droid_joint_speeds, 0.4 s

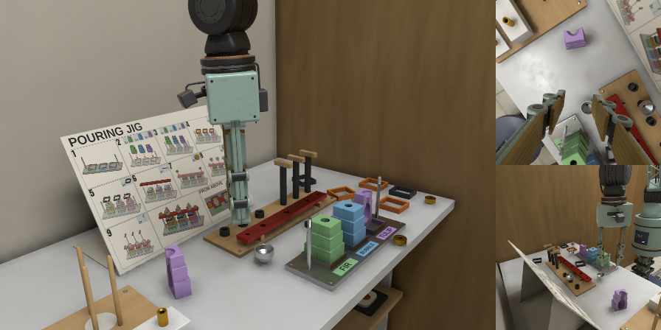R joints -17 43 97 -1 41 -33, 800 238 154, -2 -2 -100, 78 -63 -1, 51. Torso joints 157. Camera 323 697 456, 66 -68 -32, -72 -69 -3

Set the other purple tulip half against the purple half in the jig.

[-0.18, 0.22, -0.44, 0.00, 0.21, -0.46, 0.71, 0.000]
